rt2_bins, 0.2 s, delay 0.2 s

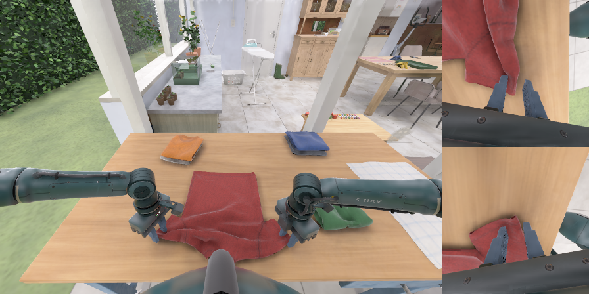R 328 -205 850, -14 2 -99, -92 -37 13, 26. L 341 194 852, -15 -2 -99, -90 42 13, 26. Base. Head 0 39. Camera 115 0 1384, 78 0 -63, 0 -100 0

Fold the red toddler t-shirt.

0 122 146 134 133 125 118 206 125 111 134 123 125 139 204 128 128 128 128 128
